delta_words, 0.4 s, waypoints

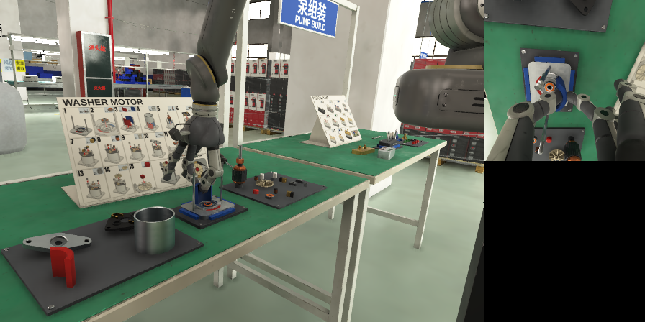R -95 263 803, -5 100 4, -75 -6 65, 3, tips 0 -15 176, 30 98 175, 0 12 178, -30 94 176. Base. Camera 328, 1 24 97, 100 -5 0

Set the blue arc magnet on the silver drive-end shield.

R right 2 down 3 near 2 close 3t500504499i500499500m500494498r500501500 B500500500
